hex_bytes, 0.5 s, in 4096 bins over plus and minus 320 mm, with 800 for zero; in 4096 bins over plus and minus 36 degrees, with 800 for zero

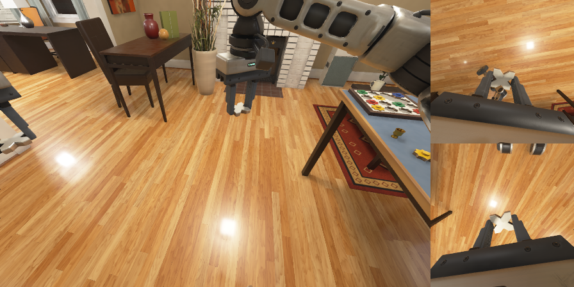R 60 208 365, -1 100 0, -90 0 -43, 40. L -394 209 241, 0 100 0, 58 0 81, 40. Base. Camera 443, 0 67 74, 100 0 0

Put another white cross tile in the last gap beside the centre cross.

8037FD7FF800800800B8A800800800800800800B93AE97BD5C0
